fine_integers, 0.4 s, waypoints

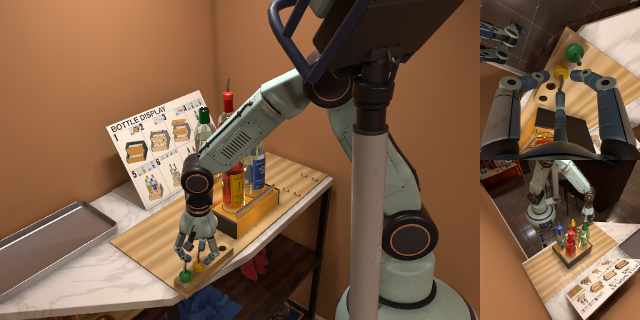R 321 320 83, 6 2 -100, 98 20 7, 38, tips 0 -27 146, 24 13 147, -23 14 147. Base. Camera -332 705 806, 67 -54 -51, -63 -78 -1
32102,32015,8275,19652,24055,892,3842,0,-2696,14618,2372,1346,14689,-2343,1420,14685,0,0,0

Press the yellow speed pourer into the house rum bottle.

32251,32057,7580,19655,24068,908,3831,0,-2716,14625,2367,1337,14693,-2331,1421,14690,10,-2,0
